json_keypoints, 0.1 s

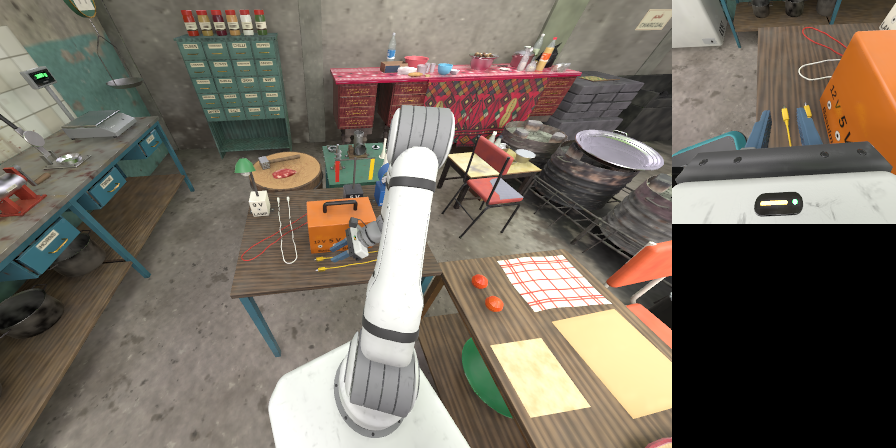R 457 -93 104, 30 72 -62, 94 -33 7, 34. Base. Camera -3 116 757, 64 -30 -70, -42 -91 0
{"arm": {"points": [420.6, -180.0, 179.1, 431.2, -84.4, 102.4, 482.1, -102.1, 106.4]}, "base": [0.0, 0.0, 0.000]}

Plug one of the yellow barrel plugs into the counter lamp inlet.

{"arm": {"points": [413.8, -182.5, 165.1, 438.9, -88.3, 90.1, 486.0, -114.7, 92.2]}, "base": [-0.1, 0.0, 0.000]}
